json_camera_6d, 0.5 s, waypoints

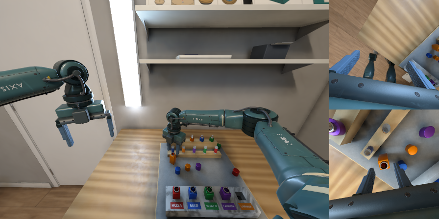R 47 220 592, 1 92 40, 80 23 -55, 44. L -246 94 373, 0 92 40, 91 -16 37, 110. Base. Camera 540, 0 -92 -40
{"right": {"position": [0.047, 0.220, 0.592], "rotation": [0.598, -0.322, 0.734, 0.802, 0.233, -0.551], "gripper": 0.044}, "left": {"position": [-0.246, 0.094, 0.373], "rotation": [-0.409, -0.365, 0.836, 0.913, -0.163, 0.375], "gripper": 0.110}, "base": [0.000, 0.000, 0.000]}

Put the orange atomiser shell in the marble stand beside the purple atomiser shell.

{"right": {"position": [0.047, 0.261, 0.611], "rotation": [0.589, -0.322, 0.741, 0.808, 0.237, -0.539], "gripper": 0.044}, "left": {"position": [-0.245, 0.094, 0.373], "rotation": [-0.409, -0.365, 0.836, 0.913, -0.163, 0.375], "gripper": 0.110}, "base": [0.000, 0.000, 0.000]}
